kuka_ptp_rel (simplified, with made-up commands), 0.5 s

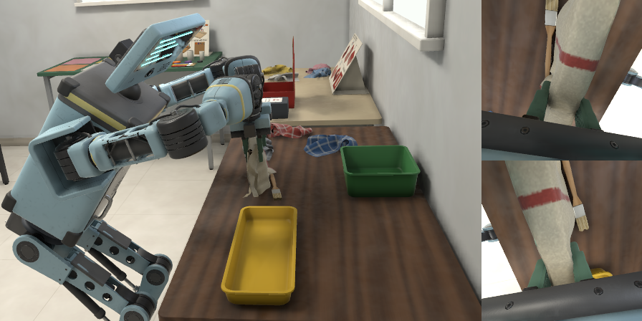R joints 142 22 -89 94 102 -94 -20, 525 -62 130, 7 1 -100, 100 5 7, 25. L joints 141 22 -88 96 101 -95 -14, 521 66 131, 8 0 -100, -100 -4 -8, 33. Torso joints 273. Base. Camera 674 -1431 645, -13 93 -35, 99 11 -6

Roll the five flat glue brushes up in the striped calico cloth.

R: PTP_REL {A1 1.24, A2 2.61, A3 0.72, A4 10.85, A5 1.87, A6 0.97, A7 8.28}
R: GRIP(18.5)
L: PTP_REL {A1 0.47, A2 2.24, A3 1.57, A4 10.50, A5 1.65, A6 0.27, A7 8.47}
L: GRIP(25.8)
SET_torso({t1 -0.9})
